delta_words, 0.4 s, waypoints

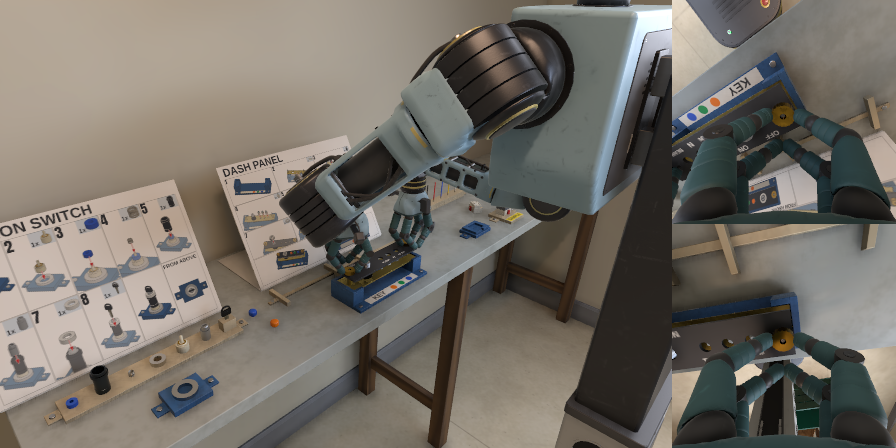R 186 550 1033, 4 100 -5, 82 0 57, 18, tips 18 -18 131, 19 16 130, -19 7 127, -19 -7 127. L 29 550 929, -1 100 6, -97 0 -23, 19, tips 18 16 131, 19 -18 131, -19 -7 128, -19 5 128. Base. Camera 1454, 0 44 90, 100 -1 0

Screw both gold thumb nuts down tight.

R right 1 up 3 ccw 3 open 9t500495500i500505500m500505500r500495500 L left 1 up 3 near 1 ccw 3 open 13t500507501i500493500m500489502r500513502
